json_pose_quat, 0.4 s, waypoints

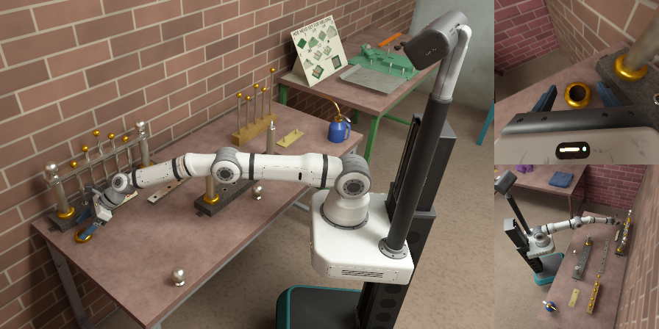R 967 92 829, 67 38 -64, 50 -87 0, 79. Base. Camera 307 1081 1864, 7 -81 -58, -100 -9 1
{"arm": {"position": [0.967, 0.092, 0.829], "rotation": [0.111, -0.876, -0.232, -0.409], "gripper": 0.079}, "base": [0.000, 0.000, 0.000]}

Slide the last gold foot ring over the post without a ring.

{"arm": {"position": [0.967, 0.093, 0.803], "rotation": [0.111, -0.875, -0.232, -0.410]}}
